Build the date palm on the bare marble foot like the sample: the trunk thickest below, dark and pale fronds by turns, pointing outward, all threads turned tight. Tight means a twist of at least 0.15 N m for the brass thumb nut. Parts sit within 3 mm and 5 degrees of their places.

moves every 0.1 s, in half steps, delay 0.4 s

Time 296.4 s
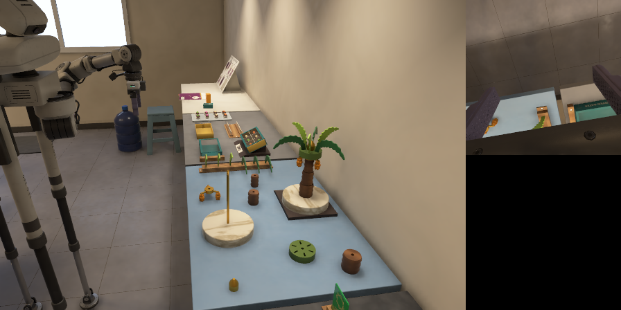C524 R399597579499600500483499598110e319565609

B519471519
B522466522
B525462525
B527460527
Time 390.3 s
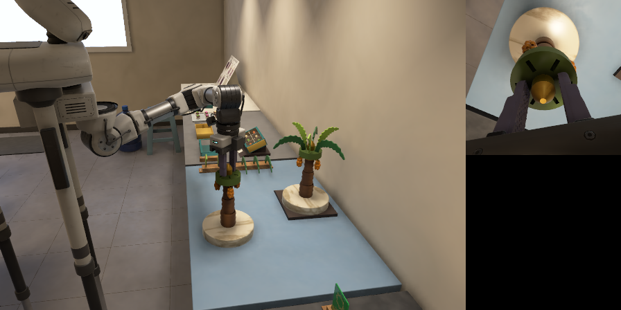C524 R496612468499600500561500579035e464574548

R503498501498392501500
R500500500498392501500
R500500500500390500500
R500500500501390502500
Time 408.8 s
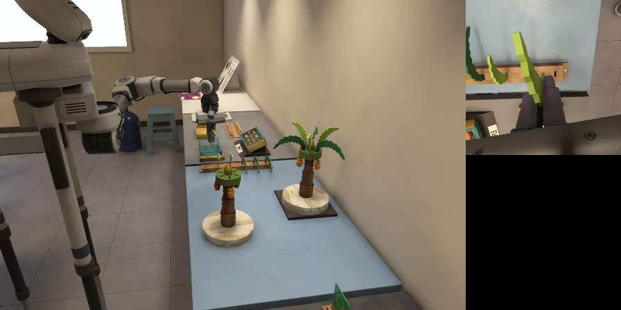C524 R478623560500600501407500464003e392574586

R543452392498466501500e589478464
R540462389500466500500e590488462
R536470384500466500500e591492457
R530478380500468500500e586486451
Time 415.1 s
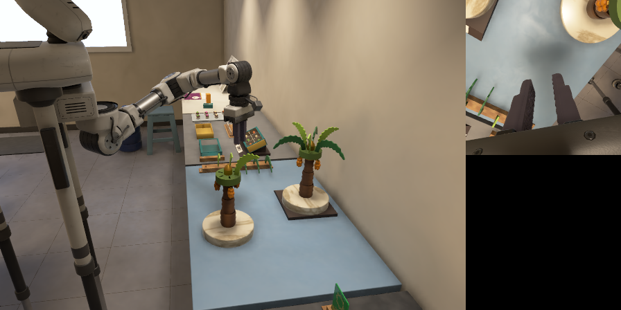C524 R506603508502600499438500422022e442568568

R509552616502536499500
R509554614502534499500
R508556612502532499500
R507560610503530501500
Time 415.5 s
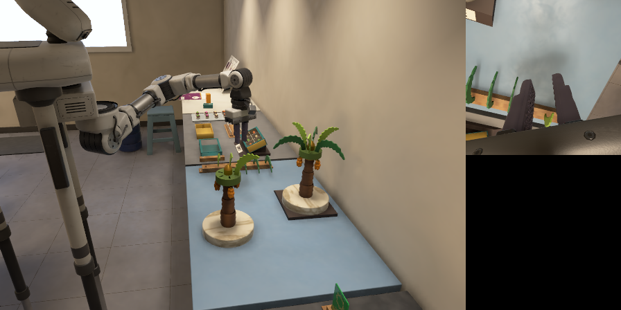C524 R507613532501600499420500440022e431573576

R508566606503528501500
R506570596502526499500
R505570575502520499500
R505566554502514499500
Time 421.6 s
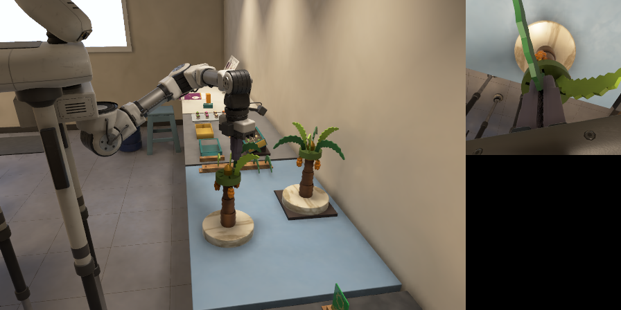C524 R502603472500600500565501424003e456556548

R500512500502500499500e505512502
R500512500e507516502
R500512500e507516502
R500512500e505514502
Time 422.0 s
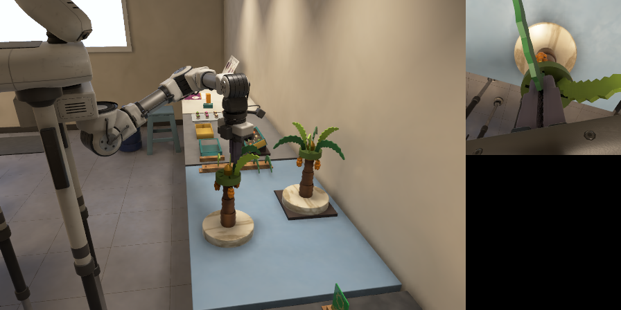C524 R502605472502600502564500423003e457559549

R500512500
R500512500
R500512500
hold
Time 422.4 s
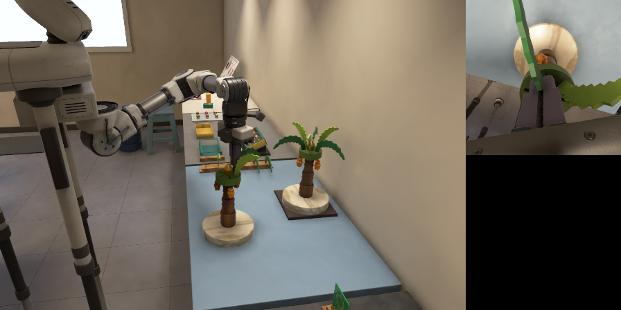C524 R502608472502600502564501424003e458562549

hold
R500504500500500500511
hold
hold
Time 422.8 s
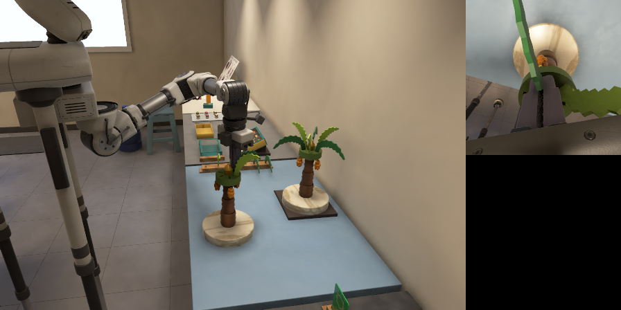C524 R502610472502600502564501423003e459563549

hold
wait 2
R500496500
R500476500
R501454502
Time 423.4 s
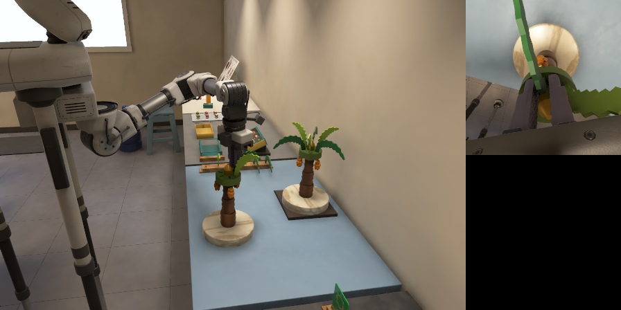C524 R502610472502600502564501423014e459563549

R500438506
R497438516500498500500
R492454537500492500500
R489478562500488500500
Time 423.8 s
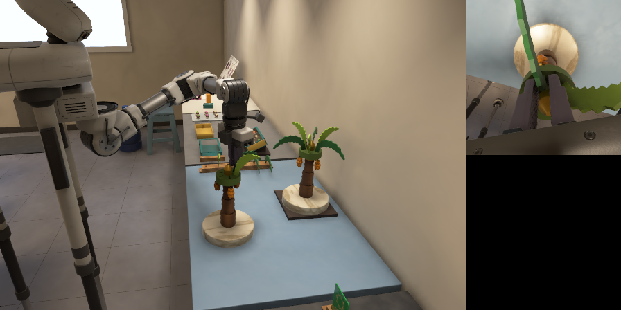C524 R502607472502600502564500424014e459563549

R487502590498482501500
R483520609499476503508e439524576
R481532620499470503500e429530578
R479538625501466502500e419530575
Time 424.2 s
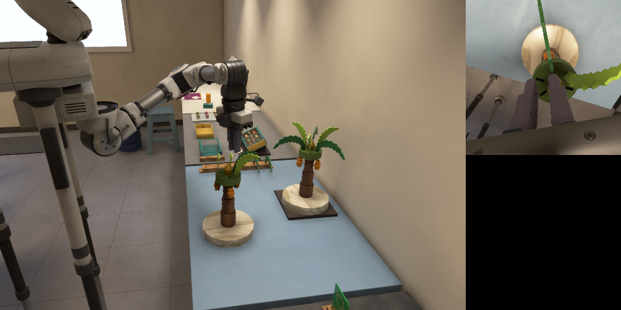C524 R501596478502600502567500426014e455557550

R479540627500464500500e415528568
R479542625500462500500e414528560
R479544625500460500500e413528552
R479544625501458502500e414530545
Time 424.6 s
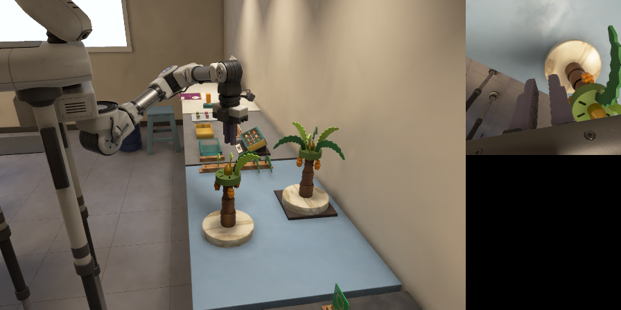C524 R497601500501600501579500439017e443561565

R479544625501460502500
R480546623498460501500
R480548623500462500500
R479552621500464500500
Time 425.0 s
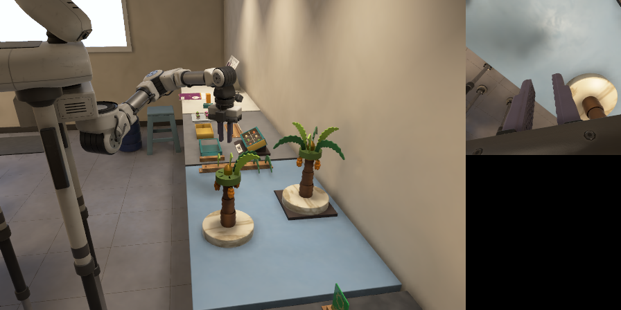C524 R492610526501600501593500464022e424567578

R480558617500466500500
R481564610500468500500
R486568588500476500500e467542510
R490568566500482500500
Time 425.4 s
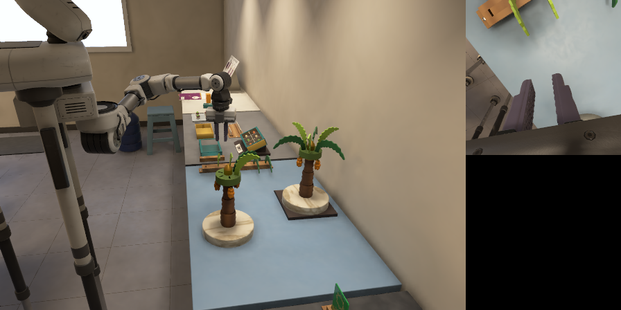C524 R488619552500600500600500491022e407574584

R495556538502488499500
R497538520
R498518505500498500500
hold
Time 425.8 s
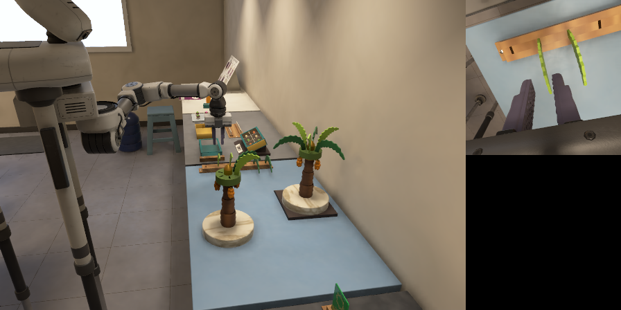C524 R484633572500600499599501512022e396581587

hold
hold
R502500499
R500504500
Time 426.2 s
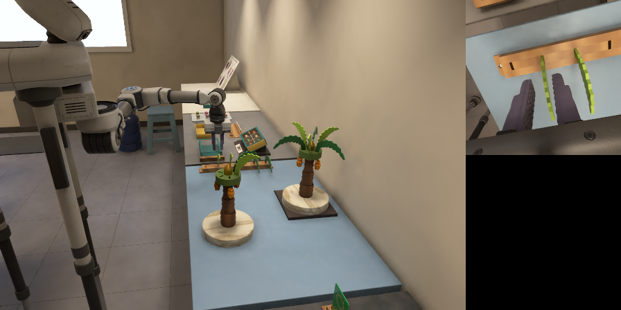C524 R483640576500600499599500516022e394586588

R500524500
R500548500
R499562498
R500562500
R500554500
R500542500
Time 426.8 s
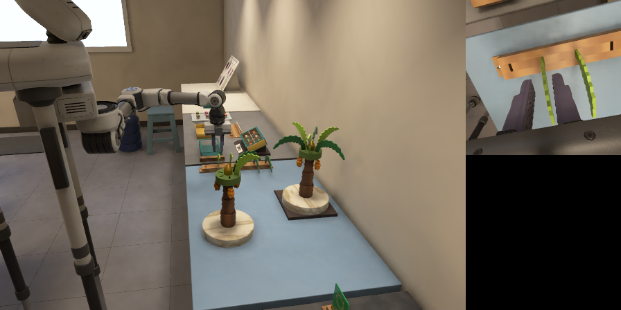C524 R483643576500600499599500516022e394587588

R500524500
hold
R500500500
R500500500502500499478
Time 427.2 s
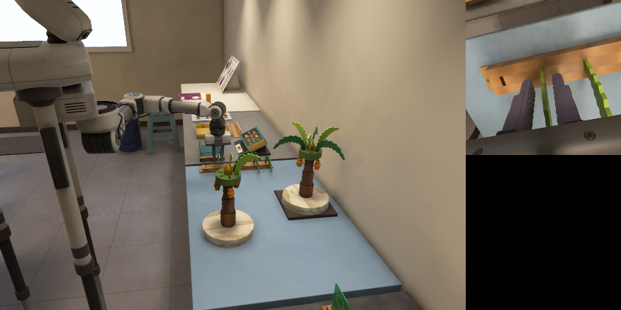C524 R483655576500600499599500516022e394592588

hold
hold
hold
hold
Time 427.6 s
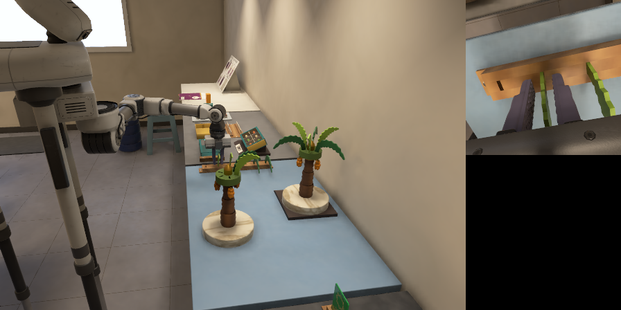C524 R483657576500600499599500516022e394594588

hold
hold
hold
R500478500
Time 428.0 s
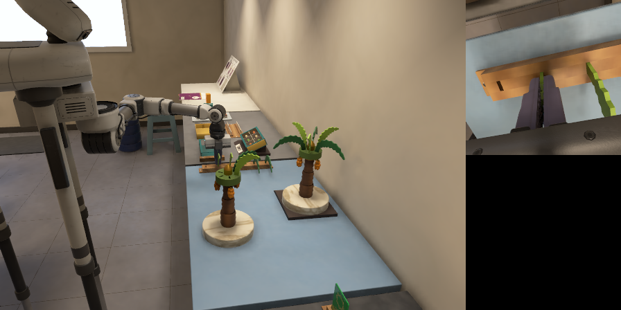C524 R483657576500600500599500516004e394594588

R499454498500502500500
R501434485500516500500
R504424464500534500500
R509416439500556500500
R508414420501572502500
R511418408499586503500
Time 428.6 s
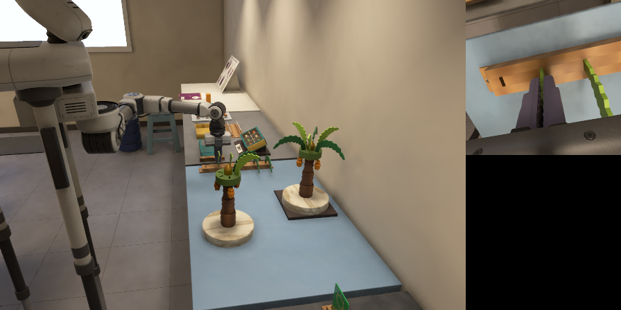C524 R483653576500600500599500516003e394591588

R511424404498594501500e548476491
R511432404500598500500e552488491
R509438405500598500500e550468486
R510444407500598500500e550452479
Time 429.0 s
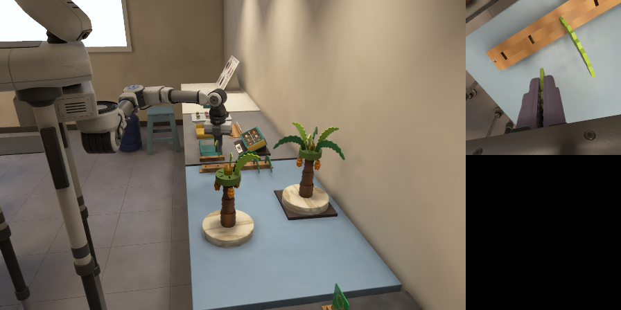C524 R484636565500600501598500480003e398583587

R512448406500600500500e557462476
R511454404500600500500
R511460404498600501500e560468471
R510464402498600501500e562466466
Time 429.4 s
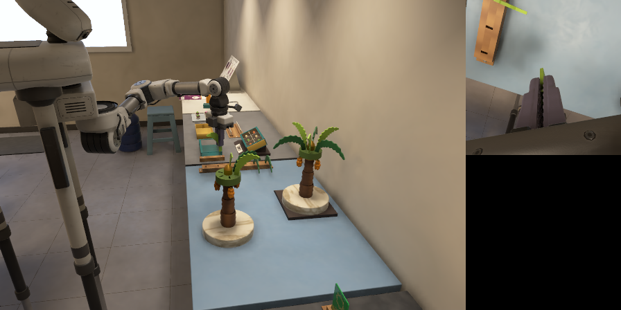C524 R487621545500600501562501422003e408577585

R511466398500600500500
R512470391500600500500
R513476386500598500500
R513480380500594500500
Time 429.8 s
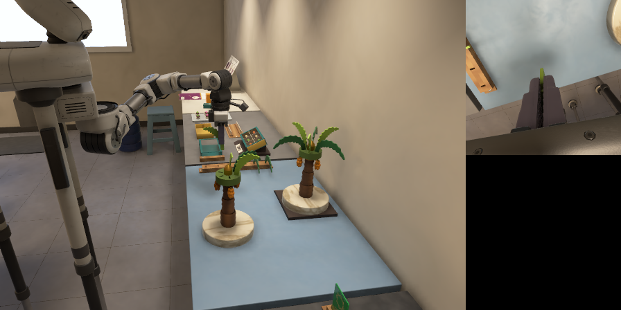C524 R489611526500600501495501400003e420570580

R513484380499586498500
R512490391499570498500
R510496407498552501500
R507500433498534501500
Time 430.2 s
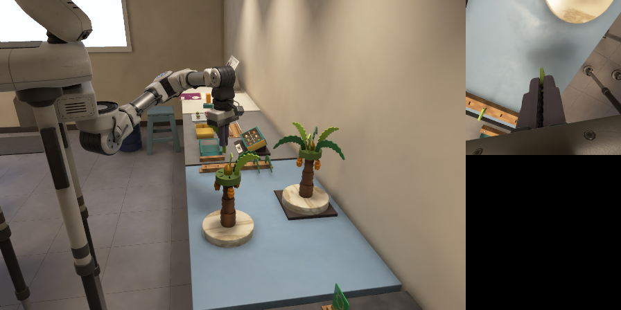C524 R492605503500600501430501429003e438568571

R504500460500520500500
R502500482
R500500494500502500500
hold
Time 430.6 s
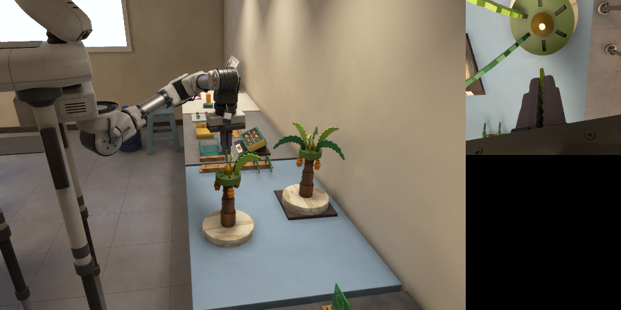C524 R495602481500600501404500473003e454567557

hold
hold
R500504500
R500510500502500499500
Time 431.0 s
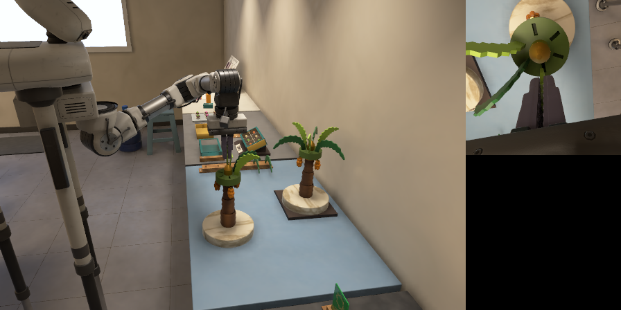C524 R496603475500600501402500482003e458567553

R499512498
R497512499503502501500
R497512499
R500512500
R500512500
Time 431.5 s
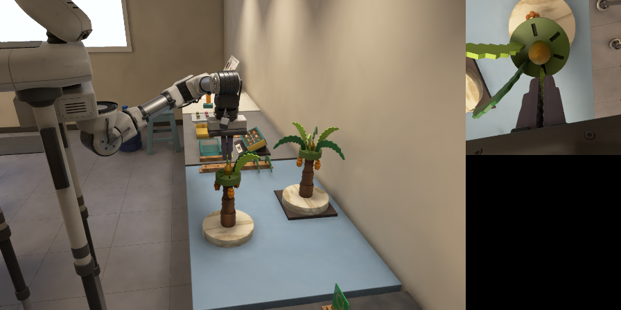C524 R496604475500600501402501482003e458568553

R500512500
R500512500
R500512500
R500512500
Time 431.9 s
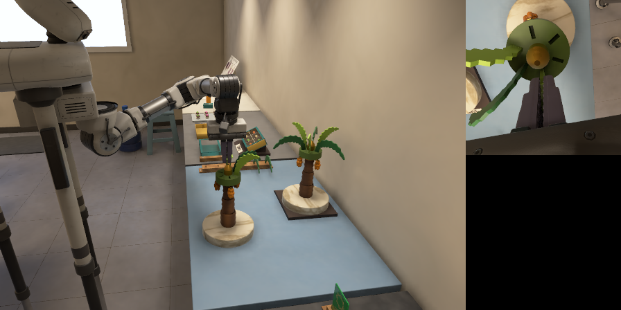C524 R495606475500600502402500483003e459568553

R500510500
R500506500
hold
hold
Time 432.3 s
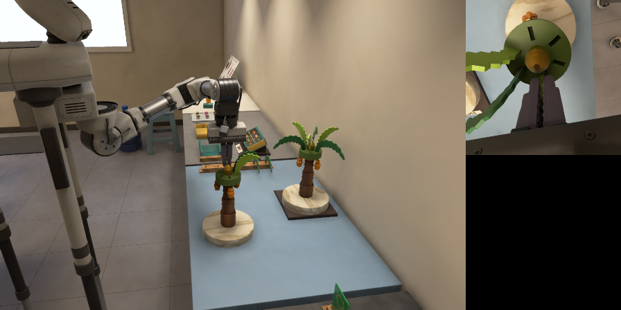C524 R495609475500600502402500483003e459570553

R500500500
hold
hold
hold
R500500500500500500511
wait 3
R500498500
R500482500
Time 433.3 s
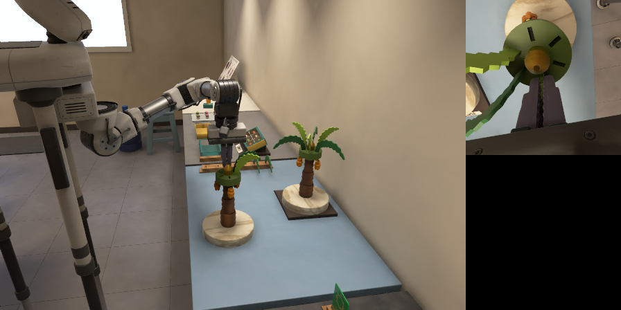C524 R495609475500600502402500483003e459570553

R500460500
R500434500
R501416502502498499500
R508414510500486500500
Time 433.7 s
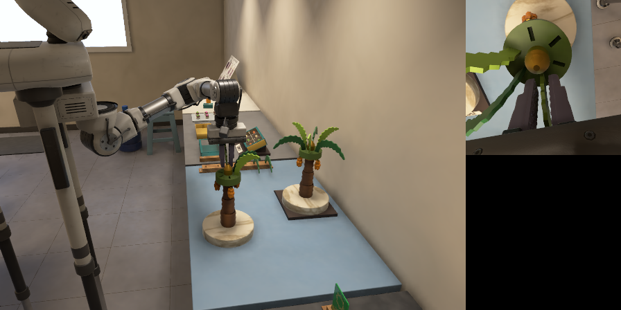C524 R495609475500600502402500483014e459570553

R515422522500474500500
R526442541500464500500
R534462558500460500500
R546488577500448500500
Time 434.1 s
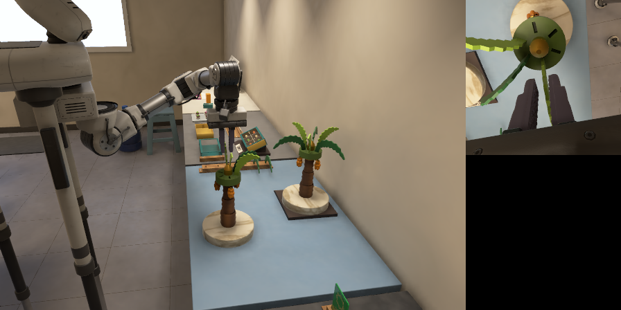C524 R495595475500600502402500481014e458564551

R552508594500436500508
R556526605500424500500
R554540610500414500500
R550552610500406500500
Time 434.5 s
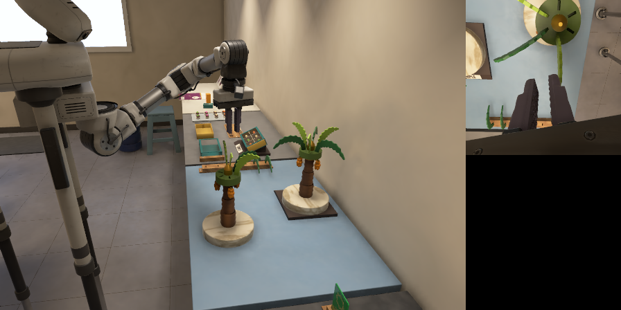C524 R501584485499600502410500456014e454557552

R545558609499402498500
R541562609501398497500
R534566607501396497500
R529570607502396499500
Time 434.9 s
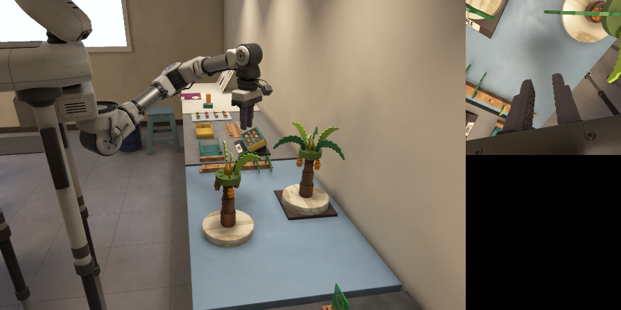C524 R512590506498600501449500414022e447557559

R525574606500398500500
R520576606499398498500e480528527
R516578605501400497500e482532526
R511580605502404499500
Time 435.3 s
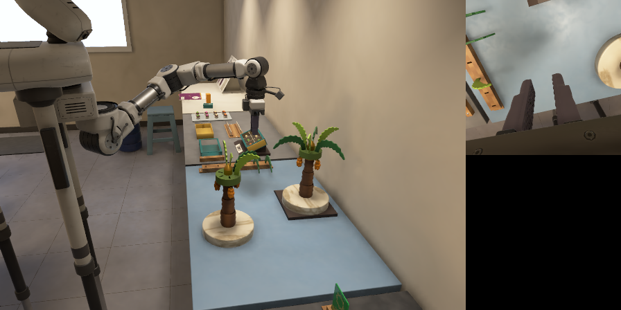C524 R520603529499600500520500402022e441560565

R509582603502408499500
R506582602500416500500
R504582601500424500500
R502576591502438499500
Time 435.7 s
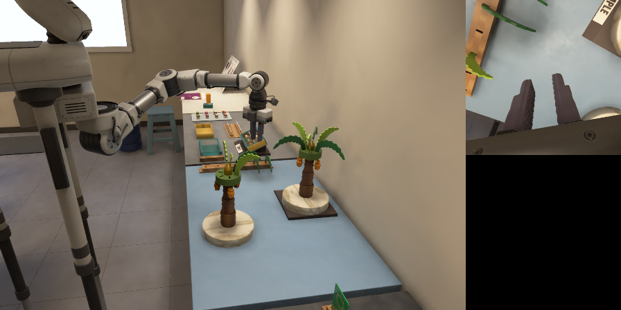C524 R523619551499600500580500440022e437566570

R499566577502452499500
R498548556502468499500
R499530537502482499500
R500514517502492499500
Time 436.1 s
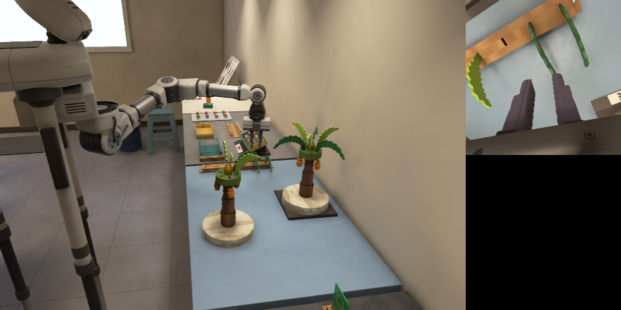C524 R524637572499600499600501495022e435573574

hold
hold
hold
R500516500
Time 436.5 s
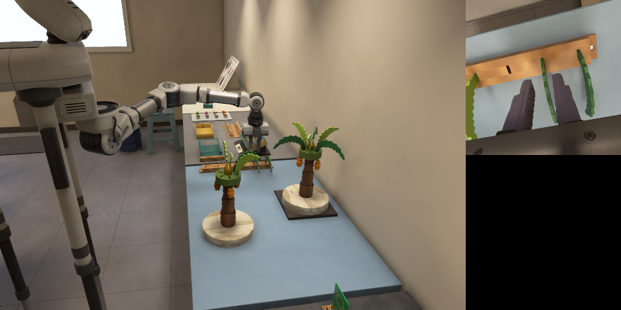C524 R524646582499600500599501516022e435579576

R499532498
R499544498
R500544500
R500538500
R500528500
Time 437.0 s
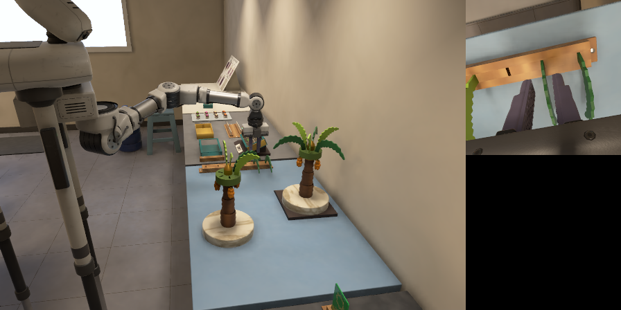C524 R524647583500600500599500517022e435579576

hold
R500504500
hold
R500500500500500500478
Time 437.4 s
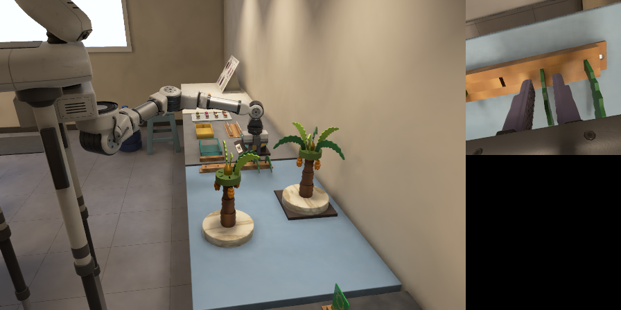C524 R524655583499600500599501517022e436584576

hold
hold
hold
hold
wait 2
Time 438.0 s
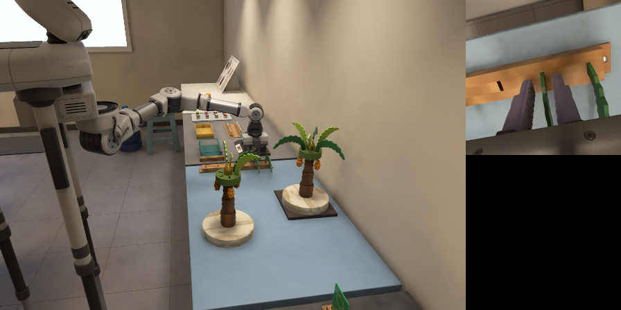C524 R524657583499600500599501516022e436585576

hold
R500478500
R499452498500502500500
R489428493500510500500
R475416484500518500500
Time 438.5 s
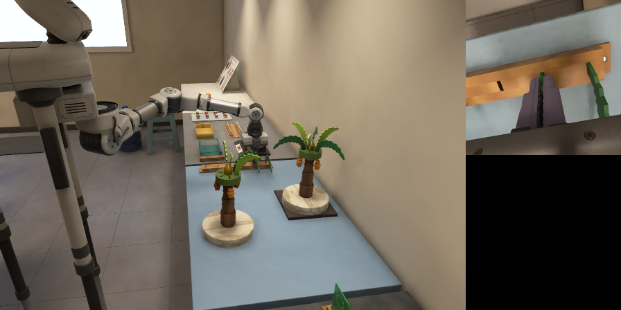C524 R524657583499600500599501516003e436585576

R458412467498528501500
R442416449498534501500
R432424433498540501500
R426428423500546500500
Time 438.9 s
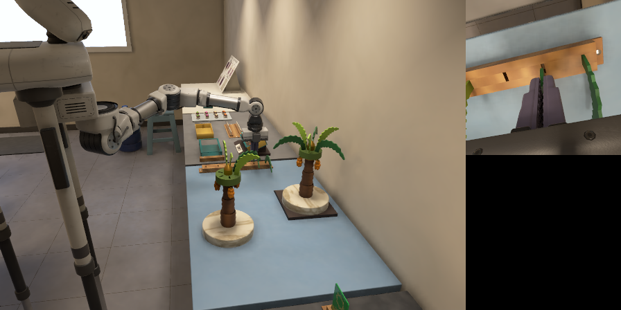C524 R523649582499600500599500514003e434580576

R425434415498552501500e442472511
R427438412499554503500e452498514
R430442409499556503500e461500510
R433442406498560501500
